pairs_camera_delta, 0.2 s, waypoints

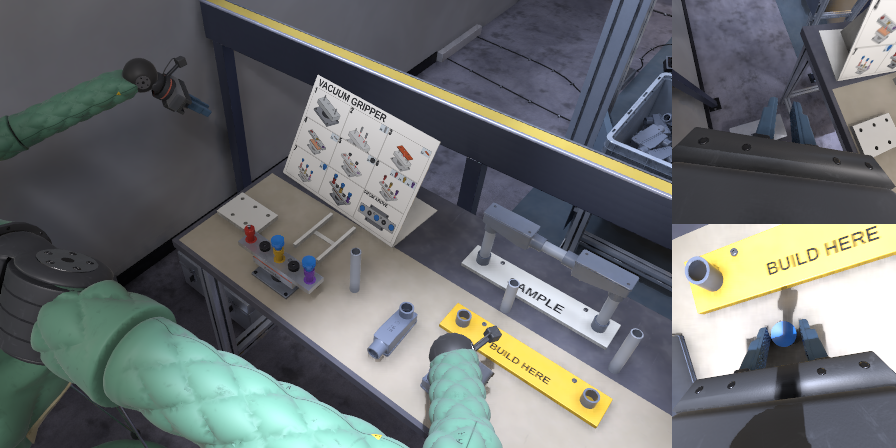R 288 312 1265, 35 33 88, 72 50 -48, 42. L -374 -328 1689, 66 29 69, 37 67 -64, 19. Camera 1153, 0 -69 -72

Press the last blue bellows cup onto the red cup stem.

R: position x=+1 y=+0 z=+1 rotation rx=+0.0 ry=+0.1 rz=-0.1 | L: position x=+0 y=+0 z=+0 rotation rx=+0.1 ry=+0.3 rz=+0.6
